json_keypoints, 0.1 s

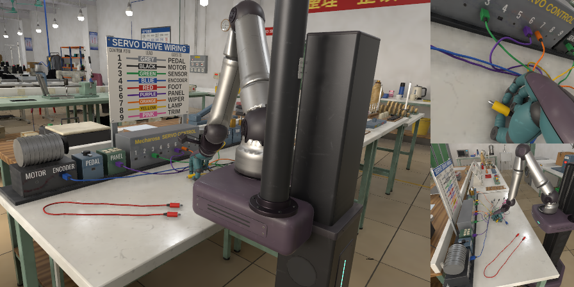R 434 -135 -5, 7 12 -99, 86 -51 0, 9, tips 18 30 106, 18 64 107, 6 43 74, -10 41 66, -21 39 59. Base. Camera -305 611 403, 63 -74 -25, -75 -66 4
{"arm": {"points": [425.1, -149.0, 114.3, 421.2, -127.2, -4.5, 446.0, -141.9, -4.5], "thumb": [17.5, 30.0, 106.1], "index": [17.6, 64.2, 107.4], "middle": [6.3, 43.4, 74.4], "ring": [-9.7, 40.6, 65.8], "little": [-21.0, 39.2, 59.3]}, "base": [0.0, 0.0, 0.000]}

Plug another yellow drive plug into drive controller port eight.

{"arm": {"points": [425.1, -149.0, 114.2, 422.7, -128.0, -4.6, 444.5, -140.9, -4.7], "thumb": [17.5, 32.0, 106.1], "index": [17.5, 60.0, 107.4], "middle": [6.2, 42.8, 74.1], "ring": [-9.7, 40.8, 66.2], "little": [-21.5, 39.4, 59.1]}, "base": [0.1, 0.0, 0.000]}
